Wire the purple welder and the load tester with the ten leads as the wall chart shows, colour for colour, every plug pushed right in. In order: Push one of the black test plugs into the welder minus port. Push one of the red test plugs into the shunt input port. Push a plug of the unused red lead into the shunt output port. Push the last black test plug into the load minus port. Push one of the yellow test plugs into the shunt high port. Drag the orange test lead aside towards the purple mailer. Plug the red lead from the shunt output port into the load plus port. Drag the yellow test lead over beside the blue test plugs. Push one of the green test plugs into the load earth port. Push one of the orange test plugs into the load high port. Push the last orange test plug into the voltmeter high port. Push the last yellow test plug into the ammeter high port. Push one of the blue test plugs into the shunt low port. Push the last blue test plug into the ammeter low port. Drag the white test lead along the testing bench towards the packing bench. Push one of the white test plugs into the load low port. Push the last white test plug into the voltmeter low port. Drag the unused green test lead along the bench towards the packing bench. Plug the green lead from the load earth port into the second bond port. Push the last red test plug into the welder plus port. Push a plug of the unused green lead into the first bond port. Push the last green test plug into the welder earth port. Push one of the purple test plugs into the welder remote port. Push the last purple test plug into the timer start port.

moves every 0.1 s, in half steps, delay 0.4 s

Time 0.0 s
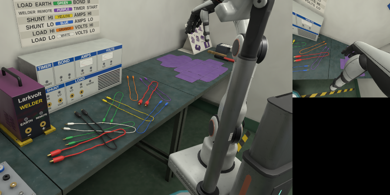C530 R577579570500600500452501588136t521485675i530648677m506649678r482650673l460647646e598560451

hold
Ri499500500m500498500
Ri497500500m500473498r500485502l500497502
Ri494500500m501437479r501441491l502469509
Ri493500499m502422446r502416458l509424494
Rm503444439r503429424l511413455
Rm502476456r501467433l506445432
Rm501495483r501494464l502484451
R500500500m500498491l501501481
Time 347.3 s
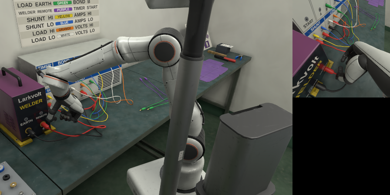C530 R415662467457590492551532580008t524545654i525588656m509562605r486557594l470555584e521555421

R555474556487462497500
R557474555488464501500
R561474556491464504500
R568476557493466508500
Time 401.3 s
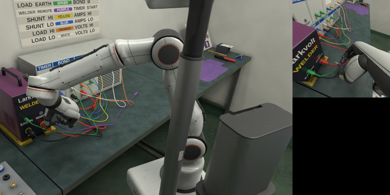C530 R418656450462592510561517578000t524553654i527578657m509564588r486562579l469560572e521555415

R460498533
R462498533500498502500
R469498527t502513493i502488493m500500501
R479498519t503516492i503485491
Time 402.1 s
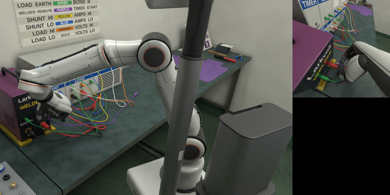C530 R406656459461592509560518578000t524553654i527578657m509564588r486562579l469560572e513558418

Rm500500501
hold
R504498499
R512498491
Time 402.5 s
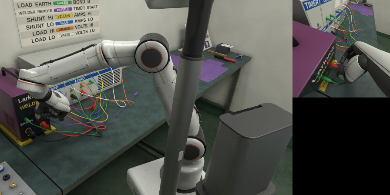C530 R405656461461591509560518578000t524553654i526578656m509564588r486562579l469560572e511559418

R523498483
R535498474
R540498469
R542498466t503512494i502489494
R538498469t503515492i503487492
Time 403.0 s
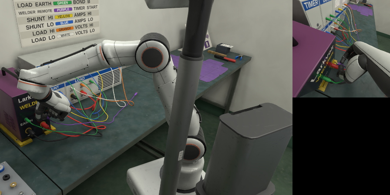C530 R406656460461591509559518578000t524553654i526578656m509564589r486562579l469560572e512559418

R530500477t503514493i503487493
R519500486t503515492
R513500493t503514493
R505498497t502510495i500490495m500500499
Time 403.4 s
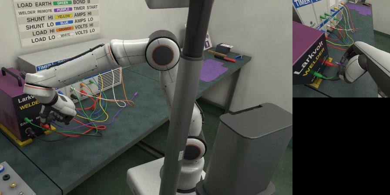C530 R413656454460591510559518579000t524553654i526578656m509564589r486562579l469560572e519556416

hold
R502498500
Rm500500501
hold
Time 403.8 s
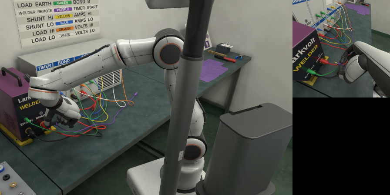C530 R418656450460591510559518578000t525553654i528578657m509564589r486562579l469560572e523554415

hold
R488500511500498500500
R474500524
R464500532
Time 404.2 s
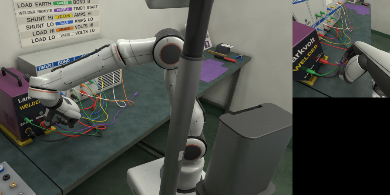C530 R418656450460591510559518578000t525553654i526578657m509564588r486562579l469560572e523554415

R461498535500498502500
R462498533t503512494i502489494
R469498527t503515492i503487492
R479498519t503517491i503485491
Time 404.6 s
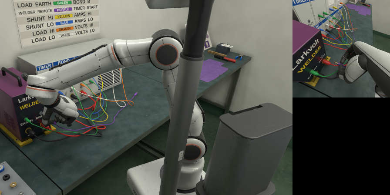C530 R414657453461591509559517579000t525553654i526578657m509564589r486562579l469560572e520555416

R488498513
R495498507t503514493i502487493m500500499
Rt503511495i502490495
hold
